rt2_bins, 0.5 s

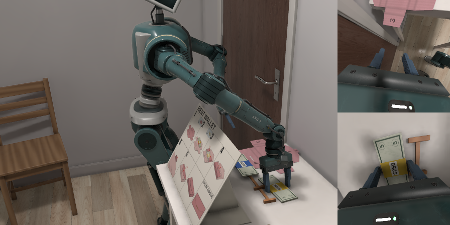R 432 -509 14, 7 -19 -98, -95 -31 -1, 74. L 372 -49 57, 43 -31 -85, -90 -26 -36, 50. Base. Camera 66 -1637 828, -1 92 -40, 100 -1 -6

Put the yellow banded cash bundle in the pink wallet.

0 128 128 128 128 128 128 108 128 128 128 128 128 128 140 128 128 128
